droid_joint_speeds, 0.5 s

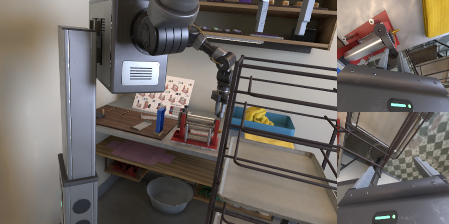R joints 9 140 21 125 -77 56 138, 299 -414 1451, 0 0 -100, 0 -100 0, 110. L joints 93 2 -128 61 -57 19 -17, 621 116 1018, 0 0 -100, 16 -99 0, 24. Torso joints 924. Base. Camera -226 -862 1423, 46 83 -32, 89 -45 10

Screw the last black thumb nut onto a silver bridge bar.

[0.00, 0.00, 0.00, 0.00, 0.00, 0.00, 0.00, 0.00, -0.01, 0.01, 0.02, 0.00, -0.01, -0.02, -2.07, 1.00, 0.002, 0.000, 0.000, 0.000]
